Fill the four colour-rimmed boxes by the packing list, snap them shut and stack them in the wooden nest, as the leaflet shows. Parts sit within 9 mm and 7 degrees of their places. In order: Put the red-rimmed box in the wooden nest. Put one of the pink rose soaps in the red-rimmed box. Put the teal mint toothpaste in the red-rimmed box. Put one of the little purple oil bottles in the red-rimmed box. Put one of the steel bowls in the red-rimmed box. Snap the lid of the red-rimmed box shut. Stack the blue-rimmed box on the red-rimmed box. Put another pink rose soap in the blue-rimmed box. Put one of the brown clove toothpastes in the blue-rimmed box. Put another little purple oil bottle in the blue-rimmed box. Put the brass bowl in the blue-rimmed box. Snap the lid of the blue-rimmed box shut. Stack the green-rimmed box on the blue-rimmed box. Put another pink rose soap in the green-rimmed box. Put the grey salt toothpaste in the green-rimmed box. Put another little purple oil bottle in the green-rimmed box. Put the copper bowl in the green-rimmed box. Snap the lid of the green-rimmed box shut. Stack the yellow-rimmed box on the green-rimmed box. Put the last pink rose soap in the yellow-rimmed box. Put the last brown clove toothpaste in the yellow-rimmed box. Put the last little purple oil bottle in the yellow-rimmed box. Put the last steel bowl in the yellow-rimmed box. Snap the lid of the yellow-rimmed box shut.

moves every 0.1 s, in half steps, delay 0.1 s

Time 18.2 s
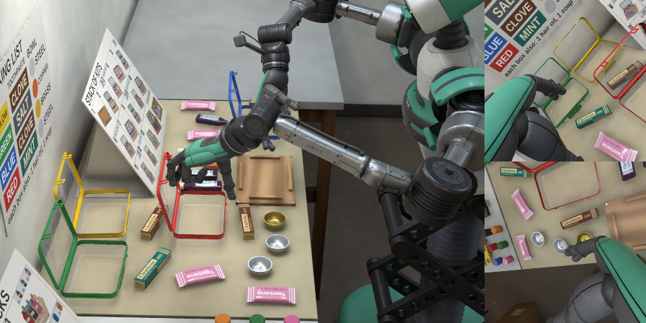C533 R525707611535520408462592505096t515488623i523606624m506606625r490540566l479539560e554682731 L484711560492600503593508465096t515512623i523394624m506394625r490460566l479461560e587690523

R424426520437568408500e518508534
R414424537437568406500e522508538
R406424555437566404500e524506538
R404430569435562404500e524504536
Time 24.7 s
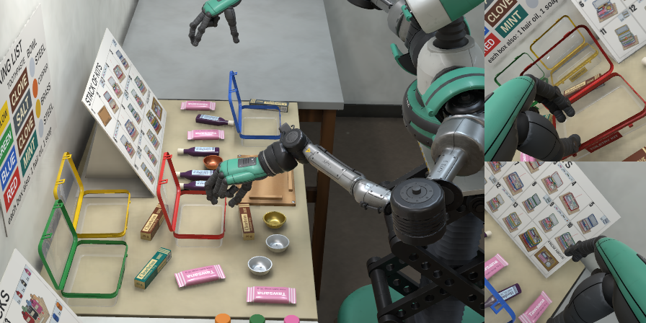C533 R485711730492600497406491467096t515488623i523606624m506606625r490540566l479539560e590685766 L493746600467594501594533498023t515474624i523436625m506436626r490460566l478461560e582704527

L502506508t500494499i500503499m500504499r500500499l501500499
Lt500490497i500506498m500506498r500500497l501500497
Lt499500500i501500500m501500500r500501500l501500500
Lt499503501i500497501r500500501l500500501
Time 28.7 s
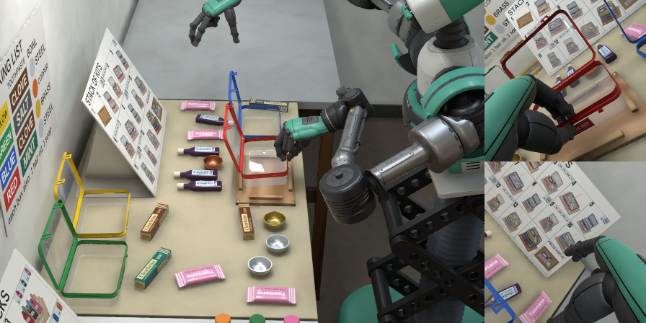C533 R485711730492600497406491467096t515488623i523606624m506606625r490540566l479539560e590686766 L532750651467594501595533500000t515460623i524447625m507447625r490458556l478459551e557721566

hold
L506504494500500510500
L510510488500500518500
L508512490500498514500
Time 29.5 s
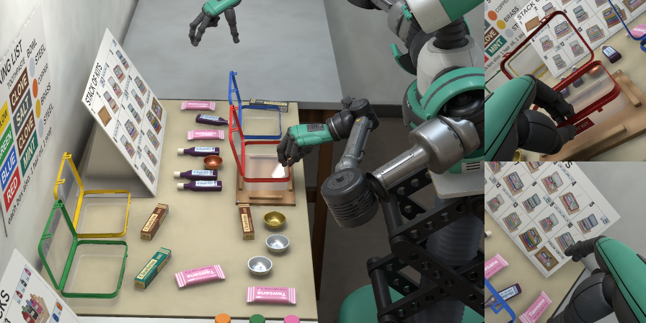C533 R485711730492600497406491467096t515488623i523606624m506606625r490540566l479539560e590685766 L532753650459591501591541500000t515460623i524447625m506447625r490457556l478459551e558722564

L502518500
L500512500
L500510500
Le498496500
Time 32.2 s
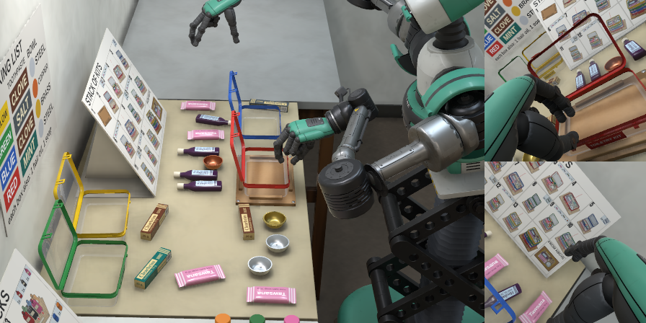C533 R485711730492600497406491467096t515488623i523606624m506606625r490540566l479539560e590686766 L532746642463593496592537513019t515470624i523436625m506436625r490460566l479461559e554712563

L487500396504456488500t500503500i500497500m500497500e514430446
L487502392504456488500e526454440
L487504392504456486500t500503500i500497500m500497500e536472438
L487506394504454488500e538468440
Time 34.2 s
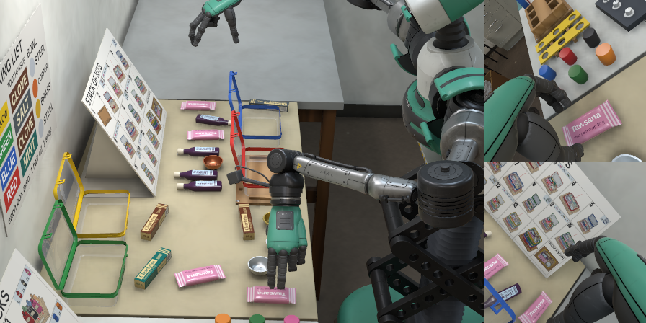C533 R485711730492600497406491467096t515488623i523606624m506606625r490540566l479539560e590686766 L520752544500600501504499600052t515486624i524420625m506420625r490460566l479461559e591689521

L492520498500502500500
L484538494498504500500
L488544496
L498538498
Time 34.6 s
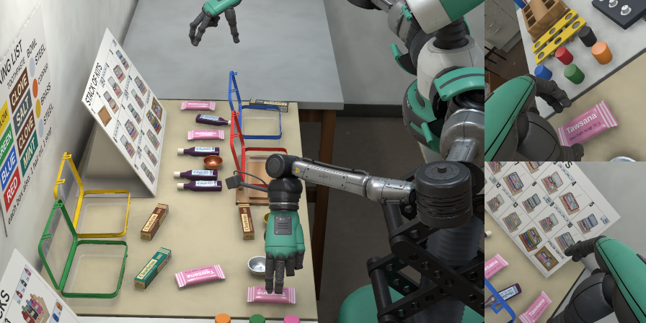C533 R485711730492600497406491467096t515488623i523606624m506606625r490540566l479539560e590686766 L519756544500600500505500600052t515486624i524420625m506420625r490460566l479461559e590690522

L502530500
L502522500t500496500i500503500m500503500
L500514500t500491500i500508500m500508500
L500508500t500498500i500502500m500502500
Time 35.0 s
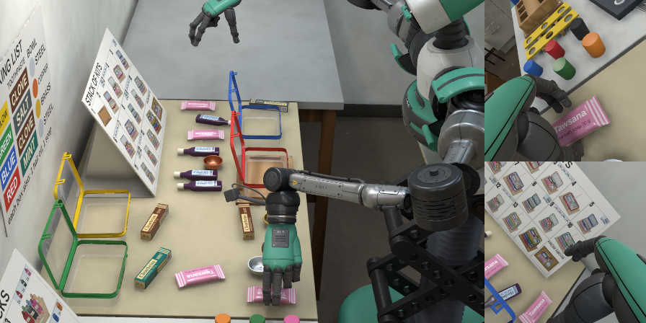C533 R485711730492600497406491467096t515488623i523606624m506606625r490540566l479539560e590686766 L518763544500600500505500600051t515486624i524420625m506420625r490460566l479461559e588692522

Lt501493500i500502500m500503500r500500499
Lt501486498i499506499m500506498r500500497l500500498
Lt502478495i499511498m499510497
Lm499510497r500500497l501500497
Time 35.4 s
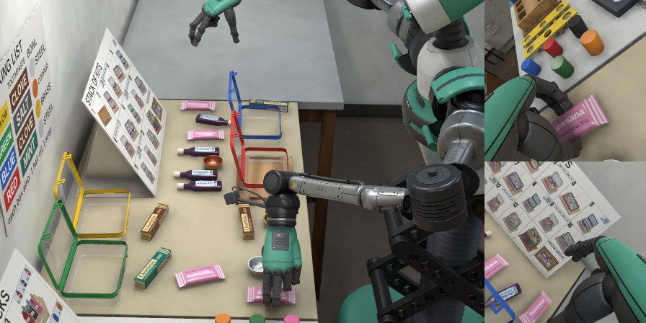C533 R485711730492600497406491467096t515488623i523606624m506606625r490540566l479539560e590686766 L518764544500600500505500600038t515478624i523425625m507425625r490460564l479461559e588692523

L500496500t501481495i499511498m500511497r500500497
L500484500l501499498
L500468500r500500497l500500498
L500448500500508500500l500500498
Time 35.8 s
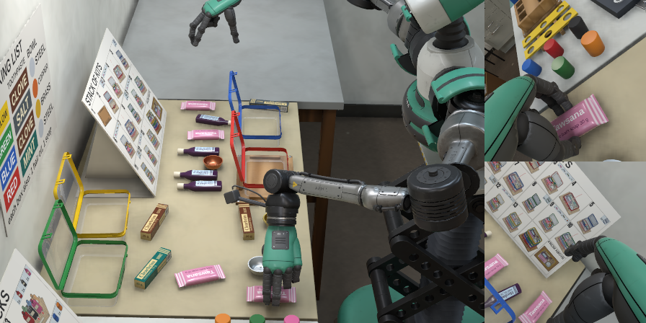C533 R485711730492600497406491467096t515488623i523606624m506606625r490540566l479539560e590686766 L518762544500600500506500600036t515477624i523426625m507426625r490460561l479461556e588692522

L500432506500516500500r500499497l500500498
L500432534500528500500e510480496
L500444564500536500500l500499498e500480500
L499462586500542498500e482486508
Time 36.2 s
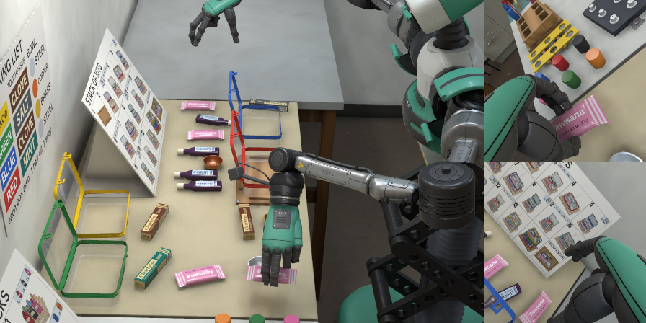C533 R485711730492600497406491467096t515488623i523606624m506606625r490540566l479539560e589686766 L518750547500600500517500599036t515477624i523426625m507426625r490459558l479460553e591689521

L499478598500542498500r499499499e472488512
L501490602502542498500e462490520
L501490602502542500500t502480495r500499499l500499499
L501496602500542500500
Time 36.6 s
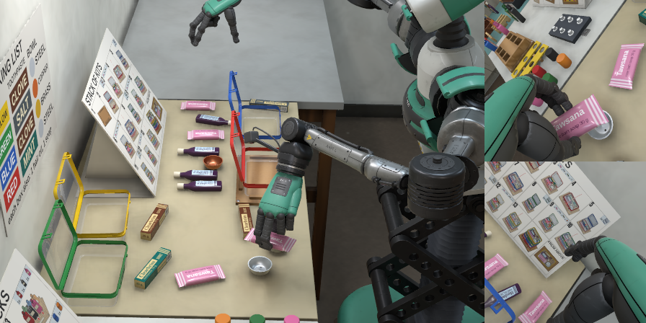C533 R485711730491600497406491467096t515488623i523606624m506606625r490540566l479539560e590685766 L518744566501600499547500589036t515477624i523426625m507426625r490458557l479459552e586686524

L501496602500542500500
L501498602502542498500e452490534
L501498602502542500500e452484538
L501498602502542500500
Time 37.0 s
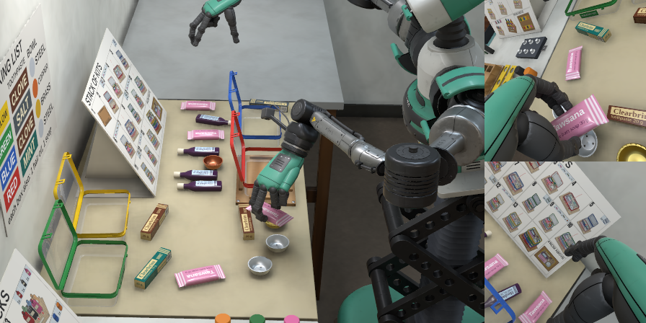C533 R485711730492600497406491467096t515488623i523606624m506606625r490540566l479539560e590685766 L519743588501600499572500570036t515477624i523426625m507426625r490458556l478459551e576685530

L501496602502542500500
L501498602500540500500
L501500602500540500500e454496550
L501502602502542500500e460492550
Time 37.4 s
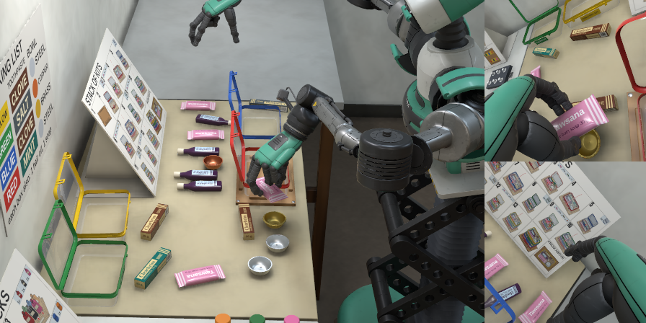C533 R485711730492600497406491467096t515488623i523606624m506606625r490540566l479539560e590686766 L519743610501600498590500544036t515477624i523426625m507426625r490458556l478459551e565683540

L501502600502542500500e462496554
L501504596500540502500e464500554
L501508588500538502500e470504550
L498516564502532502500e482506534
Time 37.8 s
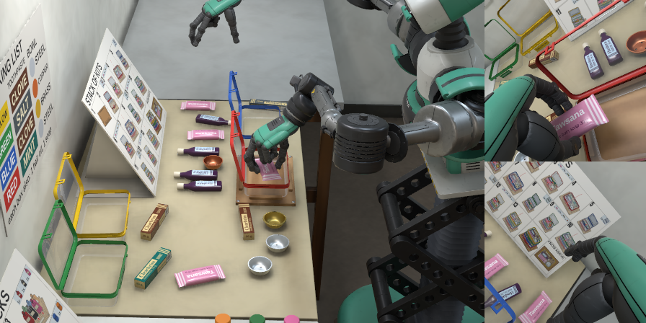C533 R485711730492600497406491467096t515488623i523606624m506606625r490540566l479539560e589686766 L519744632501600497599500515036t515477624i523426625m507426625r490458556l478459551e556682552

L500524540502524500500
L502518516502512500500
L500506504
hold
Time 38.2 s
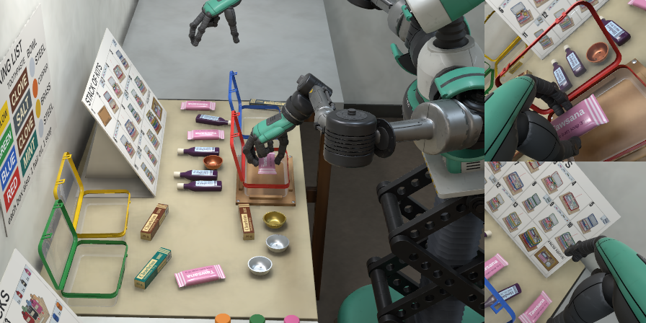C533 R485711730492600497406491467096t515488623i523606624m506606625r490540566l479539560e590685766 L520748642500600497600500497036t515477624i523426625m507426625r490458556l478459551e553684558

hold
hold
hold
L506512498
L510528498502500500500
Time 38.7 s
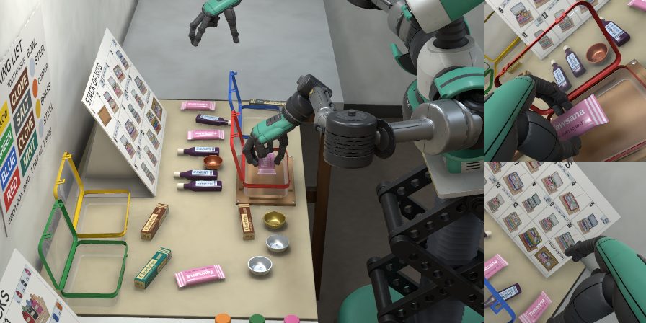C533 R485711730492600497406491467096t515488623i523606624m506606625r490540566l479539560e590685766 L519748642500600497600500497036t515477624i523426625m507426625r490458556l478459551e553684558

L508536500
L504536500
L500534500
L500530500
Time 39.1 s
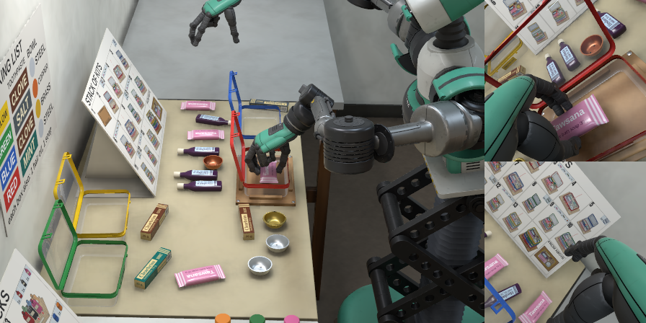C533 R485711730492600497406491467096t515488623i523606624m506606625r490540566l479539560e590685766 L521755642500600498600500497036t515477624i523426625m507426625r490458556l478459551e553688558

L500524500
L502518498t501485497i500508499m499507499r500499500e498502504
Lt500495499i500503500m500503500
L500500500t500501500i500499500m500499500r500501500
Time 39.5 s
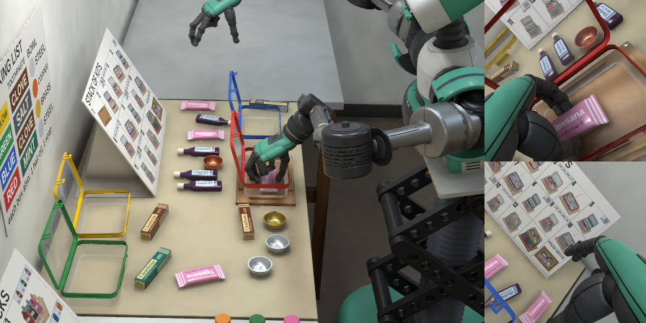C533 R485711730492600497406491467096t515488623i523606624m506606625r490540566l479539560e590686766 L521761642500600498600500497037t515477624i524426625m507426625r490458556l478459551e553690558

L500500500t500501500r500501500
Lt500501500i500498500m500498500
Lm500499500
L500500500500500498500t500499500i499500500m500501500
L502494500500500486500i500501500
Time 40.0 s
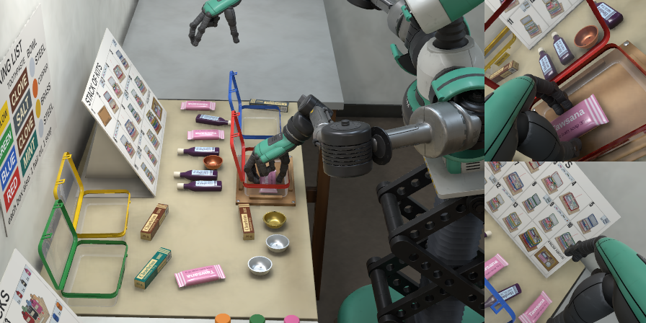C533 R485711730492600497406491467096t515488623i523606624m506606625r490540566l479539560e590686766 L521761642500600498600500497041t515479624i523423625m507424625r491458556l478459551e553690558

L502490500500500474500
L502488500502500468500
L504488502502500468500i500503500m500503500r500502510l501502509
L504492502502500474500t500497500i500502500m500502500
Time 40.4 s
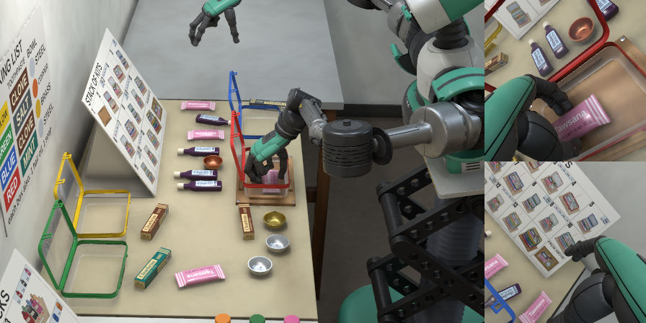C533 R485711730492600497406491467096t515488623i523606624m506606625r490540566l479539560e590686766 L522759642519598499598481497039t515479624i524424625m507425625r491459557l478459551e553689558

L502496502502498480500t501490498i500505499m499505499r499500505l500501504
L502498500500498484500t500498500i500504500m500504500r499499502l500500502
L504498500500500486500t500499500i500502500m500502500l500500501
L504500500500500488500t500493499i500504500m500504499r500500499l500500499
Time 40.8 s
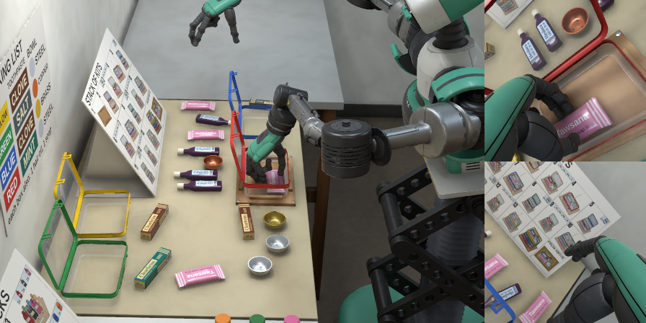C533 R485711730492600497406491467096t515488623i523606624m506606625r490540566l479539560e590686766 L523758642534594499594466498029t515473624i524429625m506430625r490460565l479461559e552690559

L502500498500500490500t500499500m500503500r500500501l500500501
Lt500498500r501500500l501500500
Lt501491498i499505499m500506499r500500498l500500498
Lt500501500i500500501m500501500r500500501l500501500
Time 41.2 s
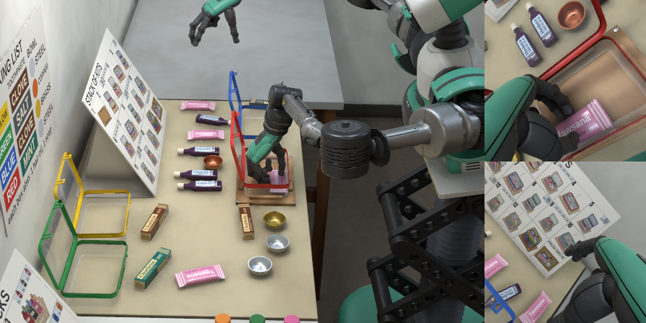C533 R485711730492600497406491467096t515488623i523606624m506606625r490540566l479539560e590686766 L524758642539592499592461498023t515470623i524433625m506433625r490460566l479461559e552691559

Lt499505501r500500501l500500501
Lt499507502m500497501
L500484500m500499501
L498458500e502476498
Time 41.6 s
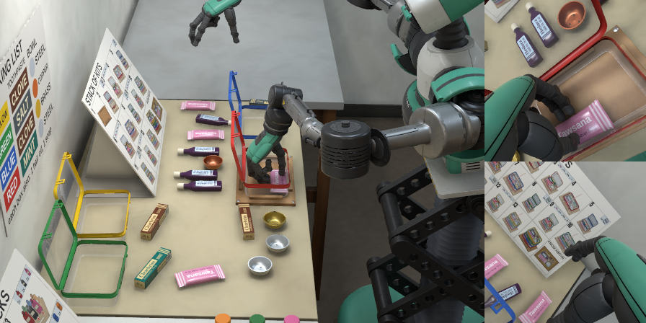C533 R485711730492600497406491467096t515488623i523606624m506606625r490540566l479539560e590686766 L524758642539592499592461498025t515473624i524433626m506433625r490460566l479461559e552691559

L502440486500502502500e510468482
L512440460500504506500e524470456
L522458432500506508500t500501500m500499500e540482430
L525484408500506510500e557494412
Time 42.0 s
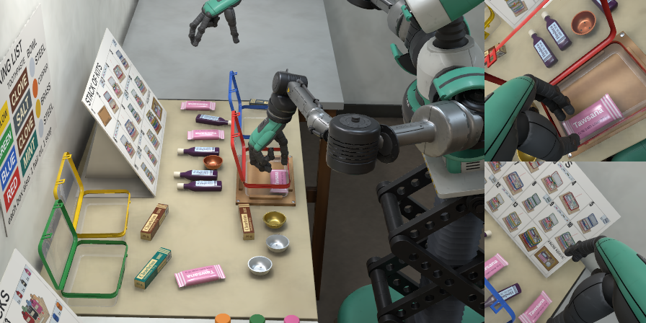C533 R485711730492600497406491467096t515488623i523606624m506606625r490540566l479539560e590685766 L525747637536593498593464496025t515473625i524433626m506433626r490460566l479461559e555685555

L523506396500508510500e571506406
L513512392500508508500e581512409
L495514394500506508500t500501500i500499500m500499500e582514423
L471512400500506510500e574512440
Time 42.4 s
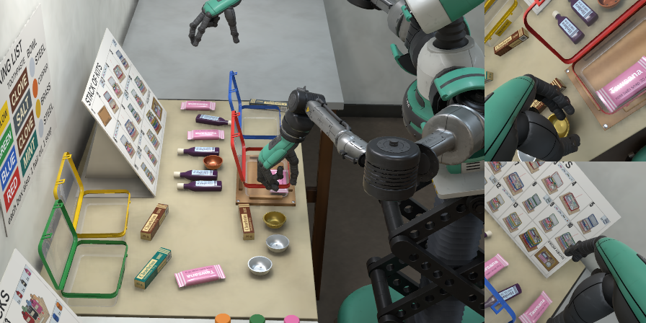C533 R485711730491600497406491467096t515488623i523606624m506606625r490540566l479539560e590686766 L528747614529596497595471491026t515474624i524433626m506432626r490460566l479461559e569686535

L449510408500508510500t500501500e558512458
L429506416500508510500e538512476
L419504425500506512500t500501500i500499500m500499500e520504488
L416504431500506512500
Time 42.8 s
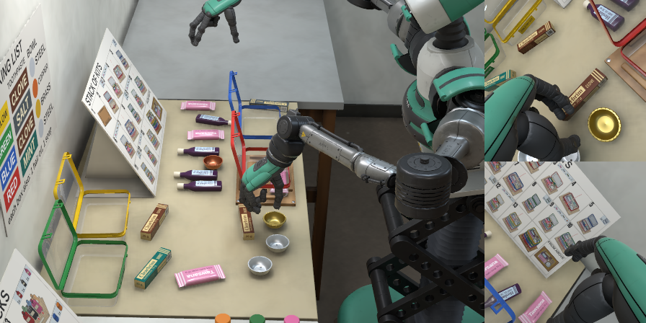C533 R485711730491600497406491467096t515488623i523606624m506606625r490540566l479539560e590686766 L515749595522598497596478485028t515475624i524432626m506431626r490460566l479461559e582688526

L412502437502506512500t500501500
L408500441502506512500
L408502443502506512500t501501500i500499500m500499500
L406502445502506512500
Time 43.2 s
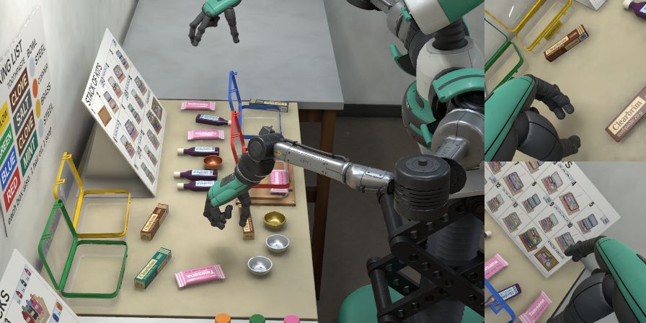C533 R485711730492600497406491467096t515488623i523606624m506606625r490540566l479539560e589686766 L496750582514599497597486480030t514476624i524431626m506431626r490460566l479461559e582689526

L406502447500506512500t500501500
L406500447500508512500t500501500e462502528
L408500449502506512500t500501500i500499500m500499500
L410500451502506512500
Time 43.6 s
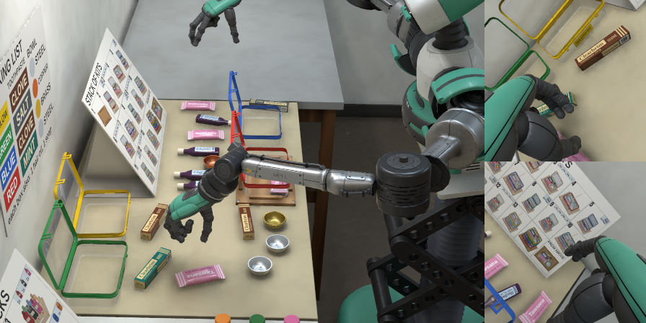C533 R485711730491600497406491467096t515488623i523606624m506606625r490540566l479539560e590686766 L475750571507600498596493474032t515477624i524430626m506430626r490460566l479461559e575691531

L422504457502504510500t500501500i500499499
L436500466502504508500
L460500480500502506500
L482500494
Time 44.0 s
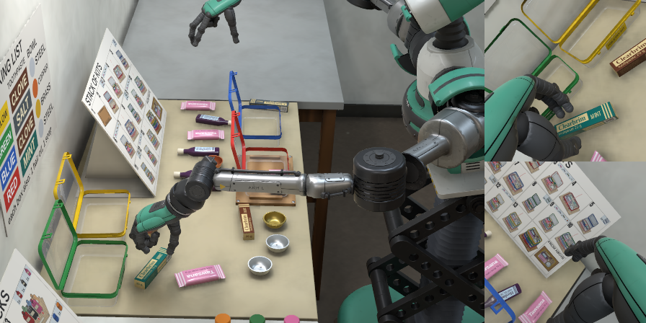C533 R485711730492600497406491467096t515488623i523606624m506606625r490540566l479539560e590686766 L459750562501600500596499471033t515477624i524429625m506429626r490460566l479461559e566694539

hold
hold
hold
hold
L498504506500510500500
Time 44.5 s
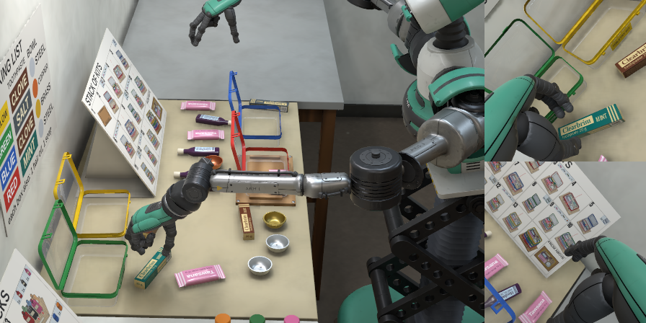C533 R485711730492600497406491467096t515488623i523606624m506606625r490540566l479539560e590686766 L458750562500600500596500471034t515477624i524429625m506429626r490460566l479461559e564695541

L498510510500518500500
L496512512500520500500
L496512510500516502500
L498516506500510502500
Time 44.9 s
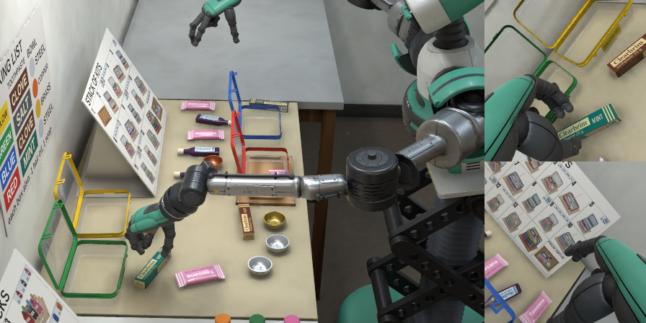C533 R485711730492600497406491467096t515488623i523606624m506606625r490540566l479539560e590686766 L457752564500600500591500459034t515477624i524429625m506429626r490460566l479461559e562697543

L502522502500504500500
L502528500
L500532500
L500530500
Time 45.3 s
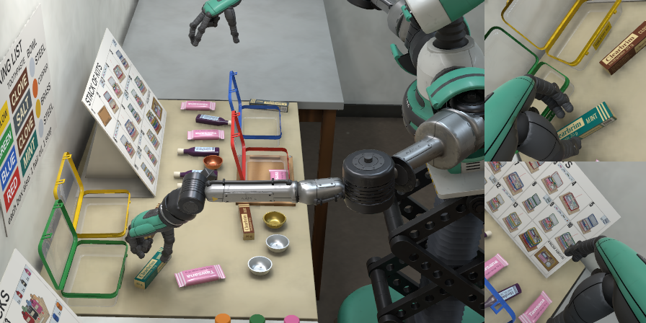C533 R485711730492600497406491467096t515488623i523606624m506606625r490540566l479539560e590686766 L457757565500600500590500457034t515477624i524429625m506429626r490460566l479461559e562699544

L500522500t500497500i500502500m500504499
L502514498t500495500i500507500m500506499
L502508500t500495500i500510501m500506500
L500502500t500495500i500504500m500505500
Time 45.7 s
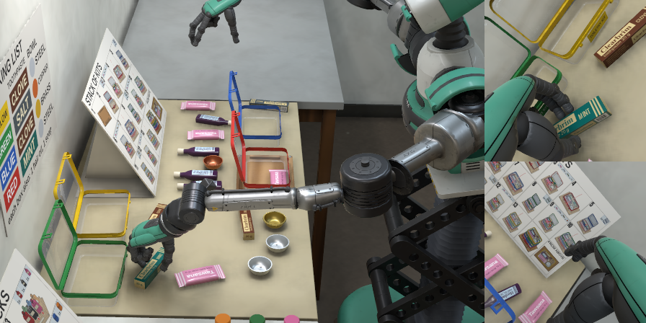C533 R485711730492600497406491467096t515488623i523606624m506606625r490540566l479539560e590686766 L457762565500600500590500457028t515475624i524431625m506432625r490460566l479461559e561702545

Lt500498500m500505500
Lt501493498i499504499m500502499r500500499
Lt501485495i499509498m499505497r500500497l500500497
L500498500t502478493i498511497m499508496l501500497
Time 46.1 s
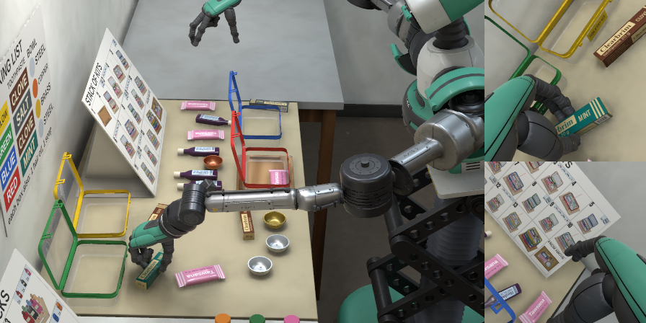C533 R485711730492600497406491467096t515488623i523606624m506606625r490540566l479539560e590686766 L457762565500600500590500457022t515473625i524436625m507436626r490460566l479461559e561702545

L500484500m499509496r500500497e500486498
L502466500i498512496m500510496r500500497l501499498
L508444504500496504500i499512496l500500498
L520436512502494506500r500500497l500500498
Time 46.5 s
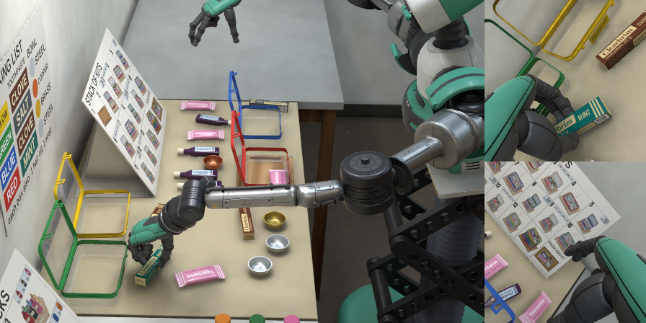C533 R485711730492600497406491467096t515488623i523606624m506606625r490540566l479539560e590685766 L457759565500600500590500457020t515471624i523436626m506436625r490460562l479460556e562699544

L546448526502490510500r500500497l500500498
L570470540502488512500
L588484549502486514500r499499498l500499498
L596488555502486514500
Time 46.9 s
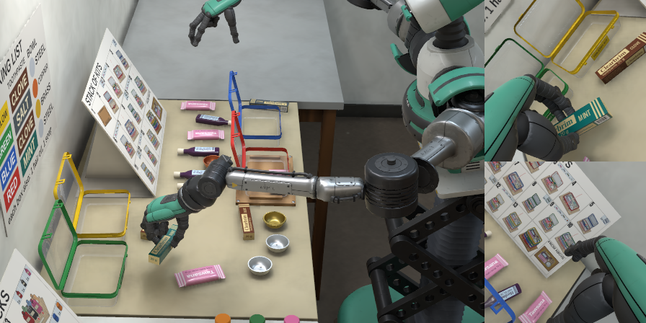C533 R485711730492600497406491467096t515488623i523606624m506606625r490540566l479539560e590685766 L466749569492600500593507464020t515471624i524437625m507436625r491460559l479460553e572694533

L600492559502486514500e568492458
L598494559502486516500r500499499l500499499e560498468
L596496563500484514500e546504478
L592496567500484514500
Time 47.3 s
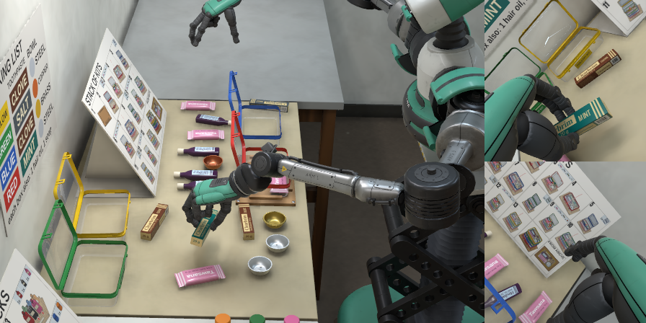C533 R485711730492600497406491466096t515488623i523606624m506606625r490540566l479539560e590685766 L489747582478598499595521476020t515471624i524437625m507436625r490459557l478459552e590693522

L584498573498484512500r500499499
L577498581498482510500
L563496592496482508500
L551498598496484508500e414514549
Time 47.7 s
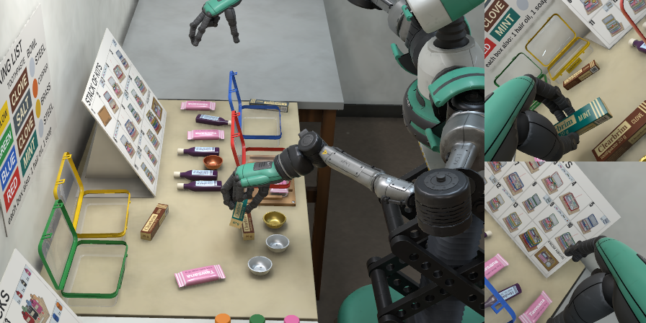C533 R486711730492600497406491467096t515488623i523606624m506606625r490540566l479539560e590685766 L505746596469595496595530487020t515471624i524437625m507436625r490458556l478458551e589695522

L537502604496490506500e400514567
L525500608498494504500e399516581
L517500610498498504500e405518593
L511500610498500506500e415520599
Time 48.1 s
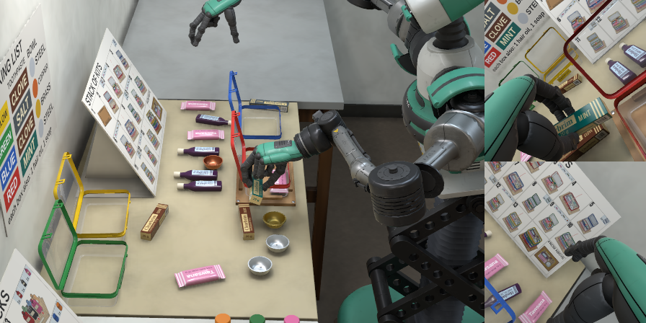C533 R485711730492600497406491467096t515488623i523606624m506606625r490540566l479539560e590686766 L513745617464593492593535495020t515471624i524437625m507436625r490458556l478458551e570698535

L505500608e429520602
L503502602500500502500e443516600
L503500586500500502500
L502500566
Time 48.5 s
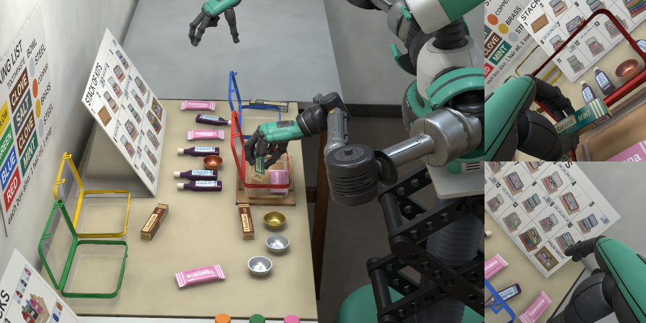C533 R485711730491600497406491467096t515488623i523606624m506606625r490540566l479539560e590686766 L515745640462592491592538495020t515471624i524437625m507436625r490458556l478458551e554702556

L502498540
hold
hold
L500500498
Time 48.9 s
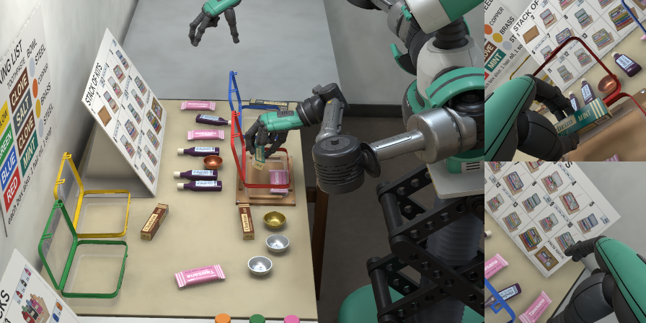C533 R485711730492600497406491467096t515488623i523606624m506606625r490540566l479539560e590686766 L515745649461592491592539495020t515471624i524437625m507436625r490458556l478458551e551704566

L500500500
L500502500
L502506498500498502500
L504512494502496502500
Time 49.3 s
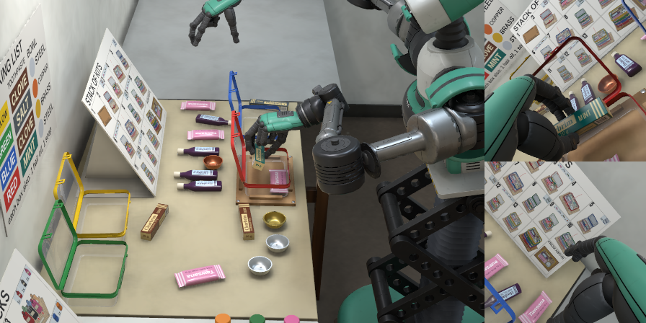C533 R485711730492600497406491467096t515488623i523606624m506606625r490540566l479539560e590686766 L515745649461592491592539495020t515471624i524437625m507436625r490458556l478458551e551704566

L504516496
L502518498
L500524500
L500530500e500506504
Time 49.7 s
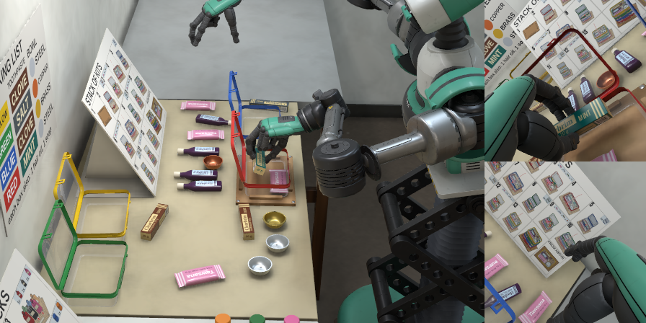C533 R485711730492600497406491467096t515488623i523606624m506606625r490540566l479539560e590686766 L516749649460591491592540497020t515471624i524437625m507436625r490458556l478458551e551706566

L500530500
L500526500
L502522500
L502514500t502486496i499507498m499506498
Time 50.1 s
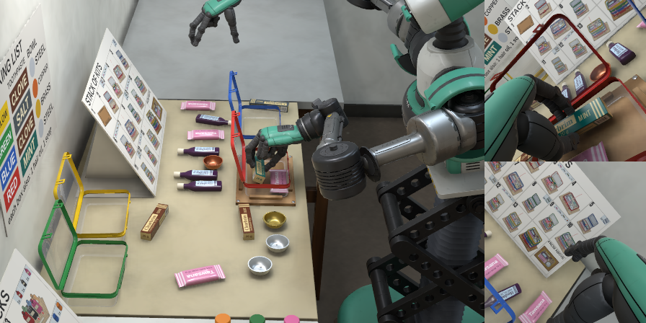C533 R485711730492600497406491467096t515488623i523606624m506606625r490540566l479539560e590686766 L516755649460591491592539497020t515471624i524437625m507436625r490458556l478458551e551708566

Lt500497500i500502500m500501500
Lt500501500i500499500m500499500
Lt500501500i500499500m500499500
Lt500502500i500498500m500498500
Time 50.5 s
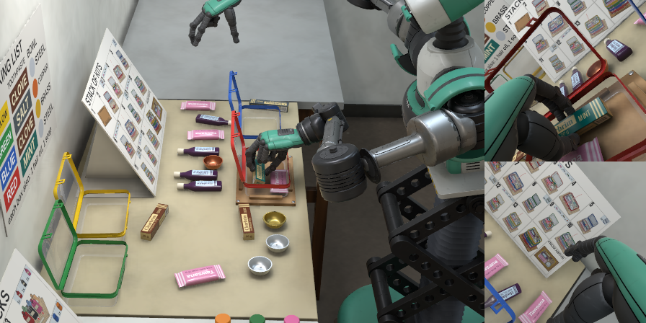C533 R485711730492600497406491467096t515488623i523606624m506606625r490540566l479539560e590686766 L516757649460591492592540497022t515473624i524436626m507435625r490458556l478458551e552709567

Lt500503500i500498500m500498500
hold
Lt500503500
L500500498
